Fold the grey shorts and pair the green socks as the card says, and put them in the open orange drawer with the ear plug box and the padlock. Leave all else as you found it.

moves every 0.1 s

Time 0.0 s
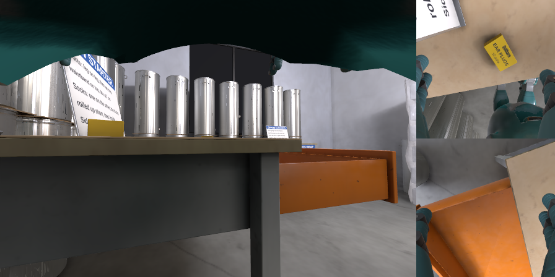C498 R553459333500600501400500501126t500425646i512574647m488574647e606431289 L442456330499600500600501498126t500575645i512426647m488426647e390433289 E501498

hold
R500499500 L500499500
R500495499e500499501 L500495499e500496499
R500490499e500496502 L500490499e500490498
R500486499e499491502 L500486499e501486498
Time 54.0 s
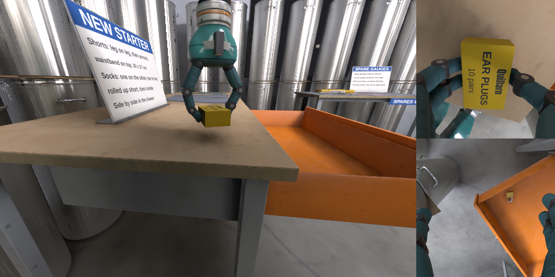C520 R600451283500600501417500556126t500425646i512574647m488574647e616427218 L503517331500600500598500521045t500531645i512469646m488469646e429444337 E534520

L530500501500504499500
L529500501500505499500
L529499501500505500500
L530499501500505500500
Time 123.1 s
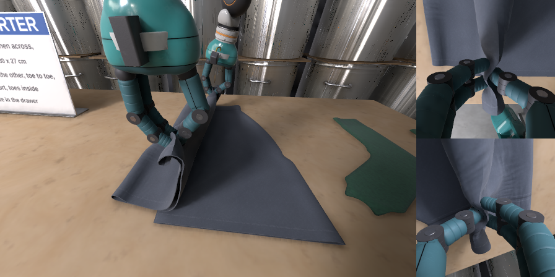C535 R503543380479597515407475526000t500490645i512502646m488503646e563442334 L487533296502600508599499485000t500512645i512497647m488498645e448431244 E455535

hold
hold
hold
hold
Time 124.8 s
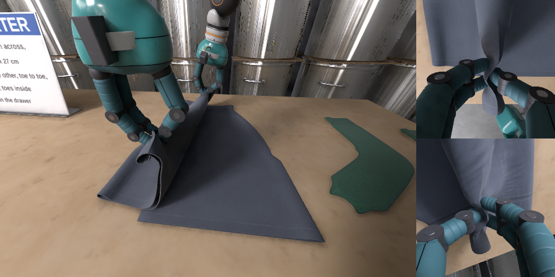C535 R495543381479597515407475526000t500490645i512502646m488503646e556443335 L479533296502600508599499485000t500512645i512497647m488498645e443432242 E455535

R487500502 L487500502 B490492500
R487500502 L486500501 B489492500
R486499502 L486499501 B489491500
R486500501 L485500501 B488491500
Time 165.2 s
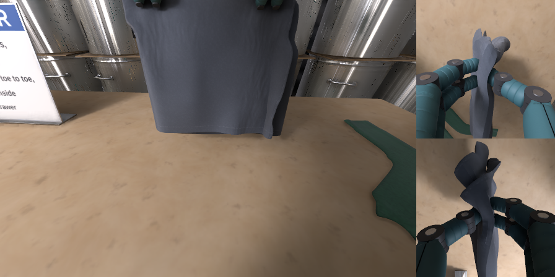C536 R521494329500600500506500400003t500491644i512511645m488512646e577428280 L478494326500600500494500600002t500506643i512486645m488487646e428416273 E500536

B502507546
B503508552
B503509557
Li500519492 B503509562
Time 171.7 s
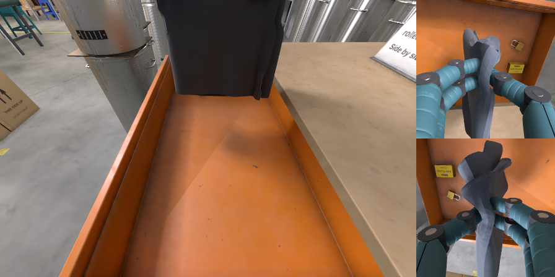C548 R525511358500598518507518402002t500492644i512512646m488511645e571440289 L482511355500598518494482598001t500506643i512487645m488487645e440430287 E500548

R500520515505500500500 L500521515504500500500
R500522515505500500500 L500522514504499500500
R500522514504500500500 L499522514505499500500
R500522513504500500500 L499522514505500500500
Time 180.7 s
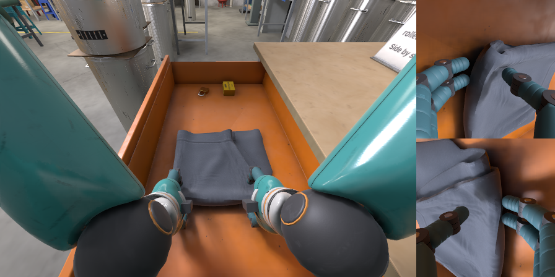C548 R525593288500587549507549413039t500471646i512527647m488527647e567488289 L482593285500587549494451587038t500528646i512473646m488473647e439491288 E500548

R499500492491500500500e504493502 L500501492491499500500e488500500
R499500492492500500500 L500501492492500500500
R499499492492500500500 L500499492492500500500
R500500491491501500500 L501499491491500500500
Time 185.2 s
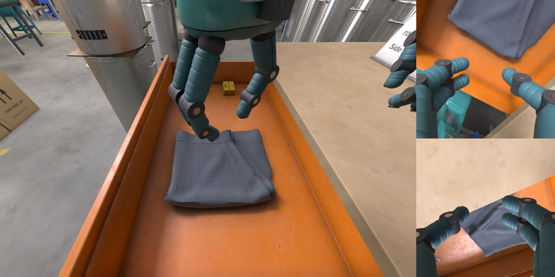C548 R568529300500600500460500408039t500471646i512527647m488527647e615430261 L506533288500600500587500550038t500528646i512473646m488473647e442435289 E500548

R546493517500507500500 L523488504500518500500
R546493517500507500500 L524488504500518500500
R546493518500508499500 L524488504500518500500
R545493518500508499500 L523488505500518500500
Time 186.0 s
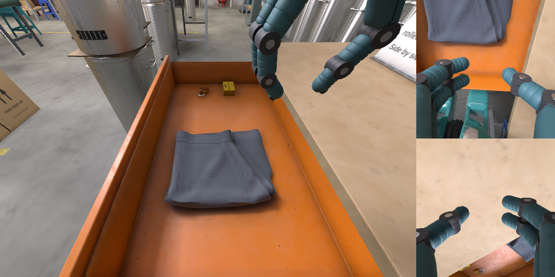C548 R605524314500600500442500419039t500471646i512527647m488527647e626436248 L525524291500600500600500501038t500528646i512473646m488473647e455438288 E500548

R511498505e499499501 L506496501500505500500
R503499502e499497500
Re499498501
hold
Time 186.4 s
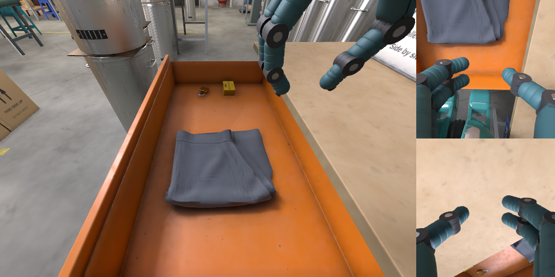C548 R607523314500600500441500419039t500471646i512527647m488527647e626435248 L526523291500600500600500498038t500528646i512473646m488473647e456438288 E500548

hold
hold
hold
L500501500 B497499497
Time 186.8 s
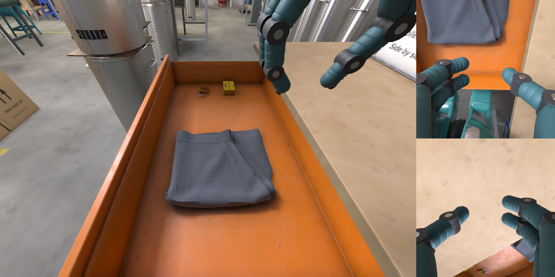C548 R607523314500600500441500419039t500471646i512527647m488527647e626435248 L526523291500600500600500498038t500528646i512473646m488473647e456437288 E500548

B489498489
B478497478
B466495466
B455494456
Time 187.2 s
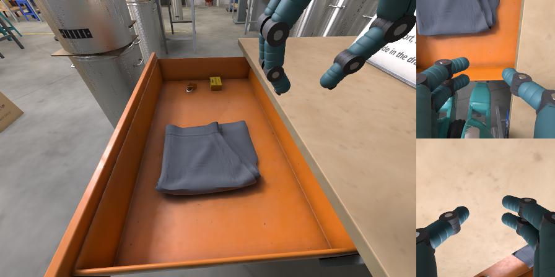C549 R607523314500600500441500419039t500471646i512527647m488527647e625434252 L526523291500600500600500498038t500528646i512473646m488473647e454437289 E500548

B447493448
B442493441
B438493437
B436493436
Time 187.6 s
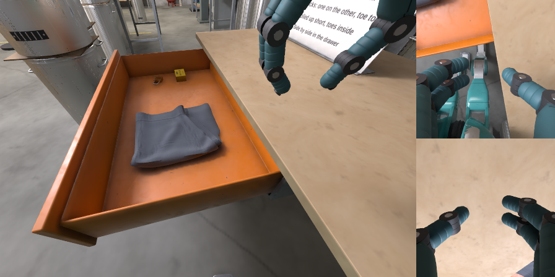C548 R607523314500600500441500419039t500471646i512527647m488527647e624435254 L526523291500600500600500498038t500528646i512473646m488473647e453437290 E500548

B437493437
B440493440
B445493445
B453494452
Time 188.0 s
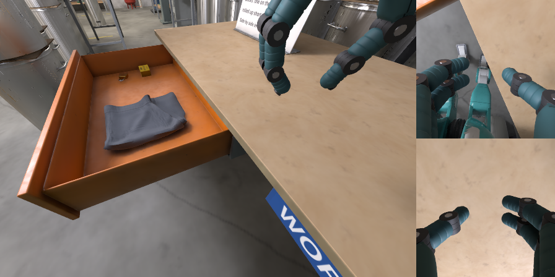C548 R607523314500600500441500419039t500471646i512527647m488527647e624435253 L526523291499600500600501498038t500528646i512473646m488473647e454438290 E500548

B462495461
B472496472
B483497483
R499501503 B494498493
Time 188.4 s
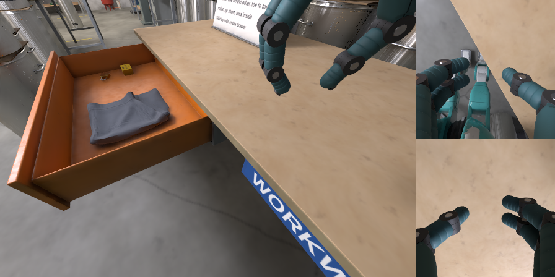C548 R607523315500600501441501419039t500471646i512527647m488527647e626435249 L526523291500600500600500498038t500528646i512473646m488473647e456438289 E500548

B498495494
B494489488
B488482479
B484475471
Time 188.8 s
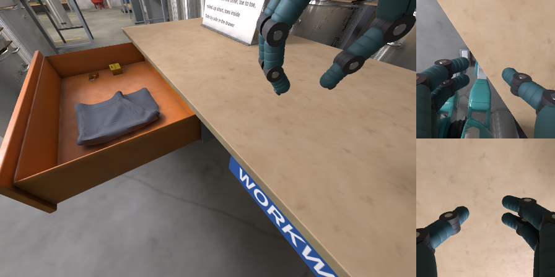C548 R607523314500600500441500419039t500471646i512527647m488527647e624434250 L526523291500600500600500498038t500528646i512473646m488473647e454437288 E500548

B481471465
B479468463
B478468462
B479468462
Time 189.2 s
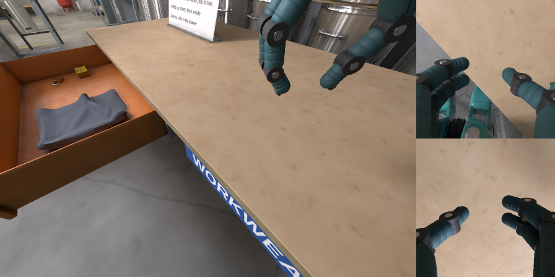C548 R607523314500600500441500419039t500471646i512527647m488527647e623435251 L526523291500600500600500498038t500528646i512473646m488473647e453437288 E500548

B481471465
B484475470
B488481478
B492487485
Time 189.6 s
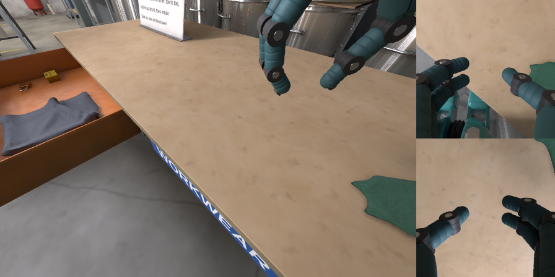C548 R607523315500600500441500419039t500471646i512527647m488527647e624435249 L526523291499600500600501498038t500528646i512473646m488473647e455437288 E500548

B496495493
hold
B500500499
B500498498
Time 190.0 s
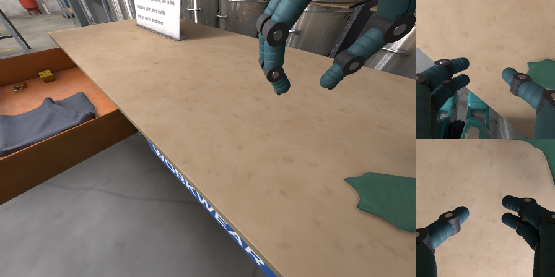C548 R607523314500600500441500419039t500471646i512527647m488527647e626435248 L526523291500600500600500498038t500528646i512473646m488473647e456437288 E500548

B499497497
B498496496
B497495495
B497495494
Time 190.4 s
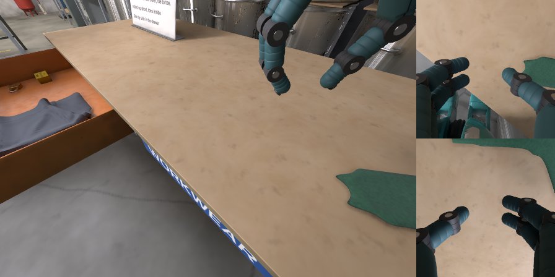C548 R607523315500600500441500419039t500471646i512527647m488527647e626435248 L526523291500600500600500498038t500528646i512473646m488473647e456437288 E500548

B496495494
B496494493
B496493492
B496493492
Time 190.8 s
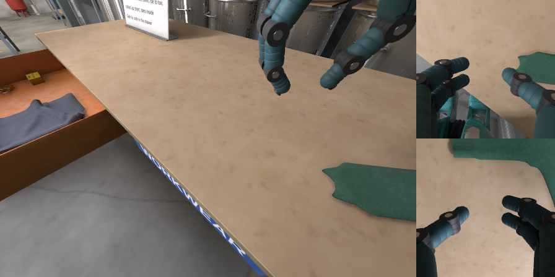C548 R607523315500600500441500419039t500471646i512527647m488527647e625435249 L526523291500600500600500498038t500528646i512473646m488473647e455437288 E500548

B495492491
B495492491
B495492490
B495492490
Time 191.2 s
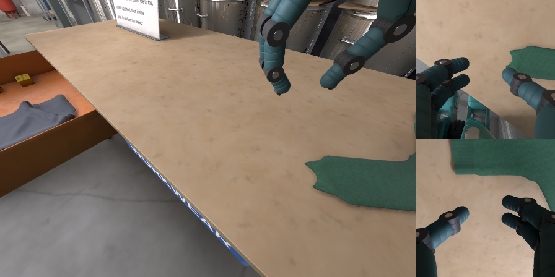C548 R607523314500600500441500419039t500471646i512527647m488527647e625435249 L526523291500600500600500498038t500528646i512473646m488473647e455437288 E500548

B495491490
B494491490
B494491489
B494491489
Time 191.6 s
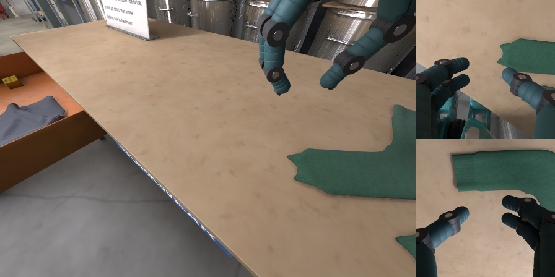C548 R607523314500600500441500419039t500471646i512527647m488527647e625435249 L526523291500600500600500498038t500528646i512473646m488473647e455437288 E500548

B495491489
B495491490
B495491490
B495491490
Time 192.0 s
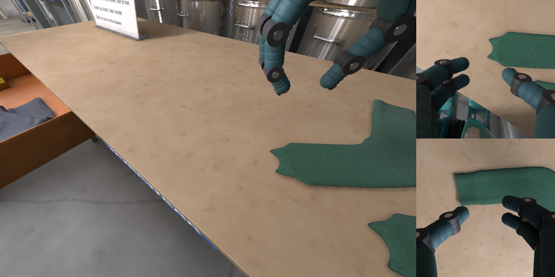C548 R607523314500600500441500419039t500471646i512527647m488527647e625435249 L526523291500600500600500498038t500528646i512473646m488473647e455437288 E500548

B495492490
B495493491
B495493492
B496493493
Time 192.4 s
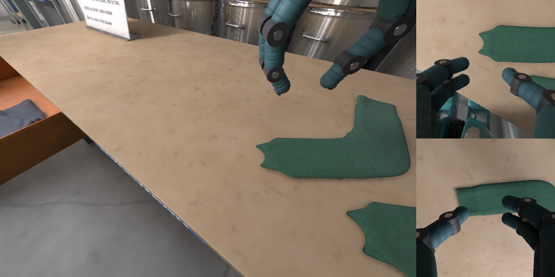C548 R607523314500600500441500419039t500471646i512527647m488527647e625435249 L526523291500600500600500498038t500528646i512473646m488473647e456437288 E500548

B496494493
B497495493
B497495494
B497495495
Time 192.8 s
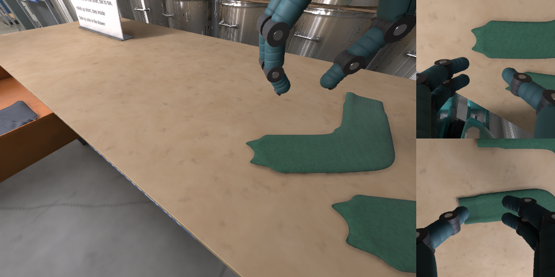C548 R607523314500600500441500419039t500471646i512527647m488527647e626435248 L526523291500600500600500498038t500528646i512473646m488473647e456437288 E500548

B498496496
B499498497
B499499498
B499499499
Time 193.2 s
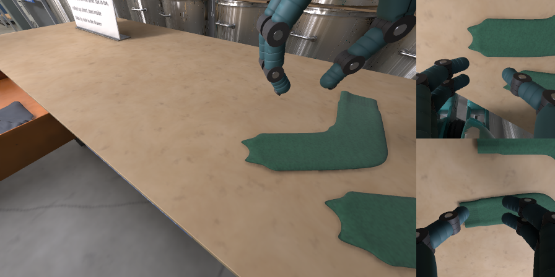C548 R607523314500600500441500419039t500471646i512527647m488527647e626435248 L526523291500600500600500498038t500528646i512473646m488473647e456437288 E500548

hold
hold
hold
hold
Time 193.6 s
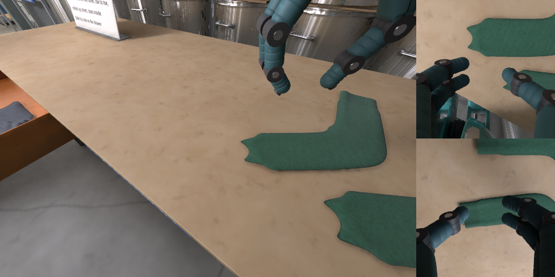C548 R607523314500600500441500419039t500471646i512527647m488527647e626435248 L526523291500600500600500498038t500528646i512473646m488473647e456437288 E500548

hold
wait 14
E496500
E477498
E446496
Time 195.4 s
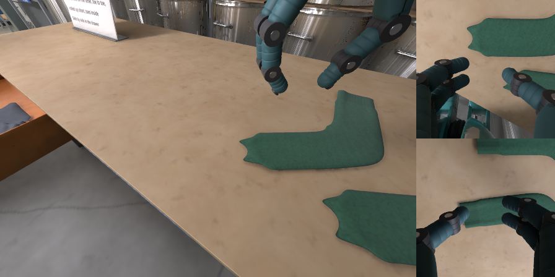C548 R605523317500600500443500418039t500471646i512527647m488527647e625435251 L524523292500600500600500501038t500528646i512473646m488473647e455437287 E499548

E413494
E389492
E381492
E391492
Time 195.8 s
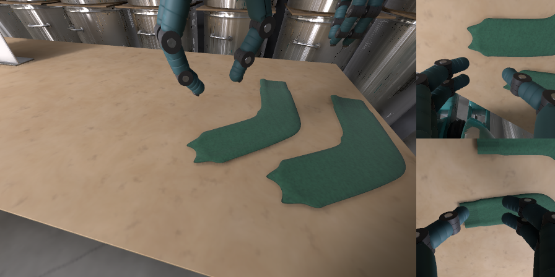C547 R560523353500600500482500402039t500471646i512527647m488527647e606435301 L497523296500600500591500542038t500528646i512473646m488473647e436438263 E474546

E419494
hold
hold
hold
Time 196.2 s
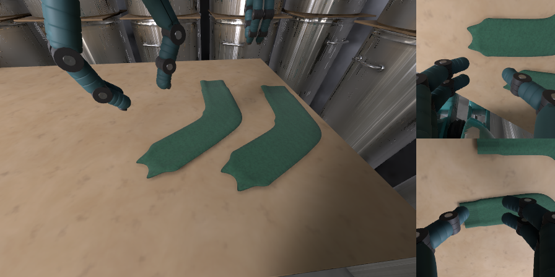C545 R525524364500600500510500400039t500471646i512527647m488527647e583436327 L479524293500600500576500565038t500528646i512473646m488473647e429438245 E459545

hold
hold
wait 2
R505502499 L507502499
R511505498500501500500 L516505499500501500500
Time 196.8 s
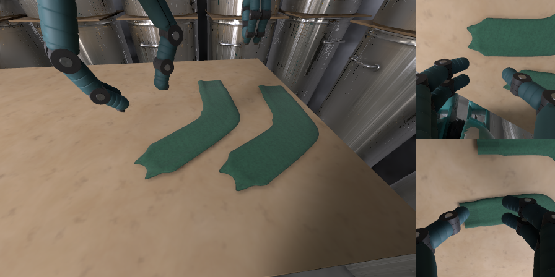C545 R525524364500600500510500401039t500471646i512527647m488527647e583436327 L480524293500600500576500565038t500528646i512473646m488473647e430439244 E458545

R518509497 L525508499500502500500
R523511497500501500500e520509494 L530509499500502500500
R524511497500501500500 L532510498500502500500
R523510497500501500500 L532510498500502500500
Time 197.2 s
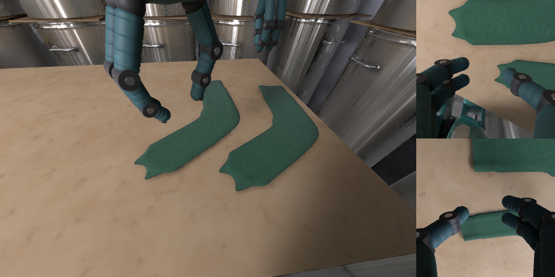C545 R534528363500600500509500400039t500471646i512527647m488527647e591439325 L492528292500600500578501563038t500528646i512473646m488473647e438441249 E458545

R522510496500501500500 L532510498500502500500
R522511496500502500500 L531510498500502500500
R521512497 L531510498500502499500
R520513497500501500500 L530511498501502499500
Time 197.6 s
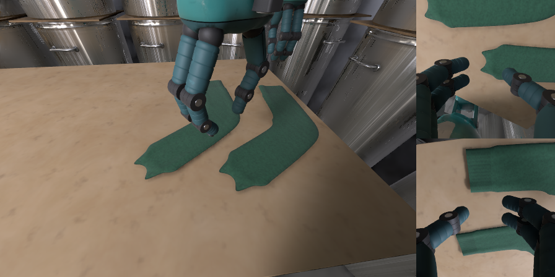C545 R543533362500600500506500400039t500471646i512527647m488527647e597441322 L506533291500600499579500561038t500528646i512473646m488473647e449444254 E458545

R517515497500501500500 L526513498501502500500
R515516498 L523516498500502500500
R511518499 L518520499
R507520499 L513522500
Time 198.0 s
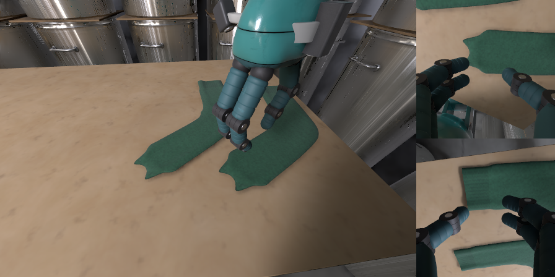C545 R550541361500600500506500400039t500471646i512527647m488527647e600442321 L516540291500600500581500559038t500528646i512473646m488473647e457450257 E458545

R503517499 L507520500
R501512500 L502515500
R500507500 L500508500
hold
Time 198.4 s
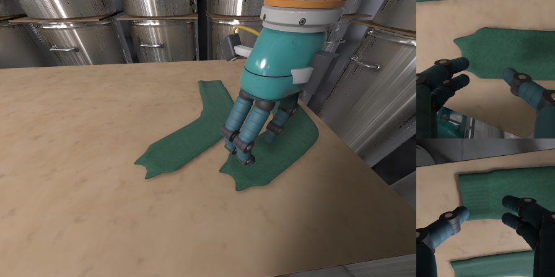C545 R551546360500600500506500400039t500471646i512527647m488527647e598444322 L518546290500600500581500559038t500528646i512473646m488473647e460454257 E458545

L500500500
hold
L500501500
R499503500 L500504500
R499506501 L500507500
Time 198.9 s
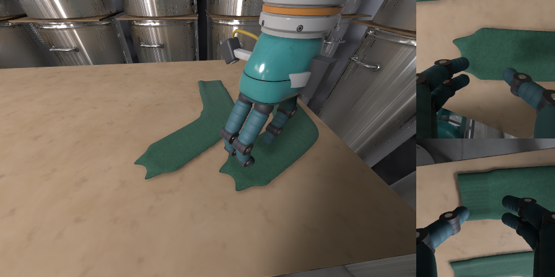C545 R551547360500600500506500400039t500471646i512527647m488527647e598444323 L518547290500600500581500559038t500528646i512473646m488473647e460454258 E458545

R499510501 L499510500
R499513501 L499513501
R499514501 L500515501
R499513501 L500514500
